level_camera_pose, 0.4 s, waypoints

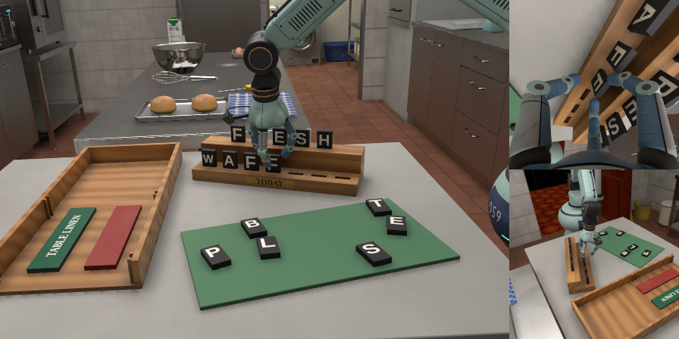R 22 399 1081, 5 98 19, 30 -20 93, 47, tips 0 -31 146, 28 15 146, -27 16 147. Base. Camera 481, -2 37 93, 100 4 0
R506600520505598519530480593047t500500500i500500500m500500500 B500500500

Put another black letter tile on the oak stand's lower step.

R505593514505599515528484595047
